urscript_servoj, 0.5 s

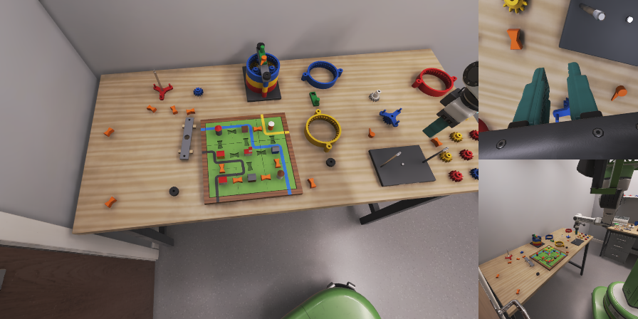R joints -67 -53 88 93 54 -90 -20, 531 -486 83, 1 0 -100, -2 100 0, 24. Torso joints 547. Base. Head -30 65. Camera 495 164 646, 37 -21 -91, -50 -87 0
servoj([-1.1730, -0.9321, 1.5432, 1.6273, 0.9379, -1.5762, -0.3511])
rq_move(190)
set_torso([0.547])
set_base([0.000, 0.000, 0.0000])
set_head([-0.5237, 1.1349])

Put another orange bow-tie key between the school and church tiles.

servoj([-1.2154, -0.9439, 1.6078, 1.4008, 0.9465, -1.4990, -0.4053])
set_head([-0.5254, 1.1331])
